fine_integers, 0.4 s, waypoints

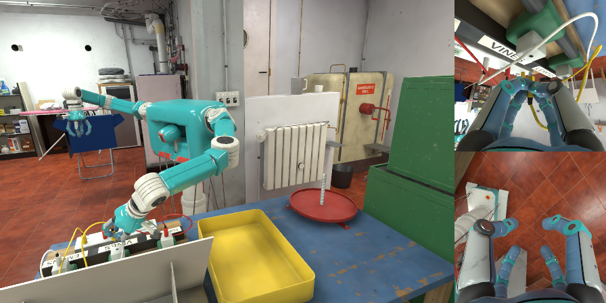R 378 -435 288, 0 0 -100, -54 -84 0, 48, tips 0 -31 123, 31 0 123, 0 30 123, -30 0 123. L 615 352 137, 24 -62 -74, 44 75 -49, 4, tips 0 2 120, 6 0 122, 0 -15 121, -14 0 121. Base. Camera 877 995 569, -74 -61 -30, -63 78 -3
37751,-43489,28772,30151,-8790,66,4790,0,-3082,12325,3051,0,12313,0,3047,12317,-3030,0,12348,61455,35208,13674,5035,25721,-8528,363,0,244,11993,560,0,12234,0,-1459,12060,-1435,0,12066,0,0,0

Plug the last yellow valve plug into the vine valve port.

37732,-43477,28761,30151,-8787,73,4798,0,-3004,12308,2984,0,12309,0,3091,12331,-3049,0,12354,61418,35538,11661,5079,26002,-8019,0,0,-1668,10481,-2658,0,9318,0,1348,9955,1372,0,9960,0,1,0
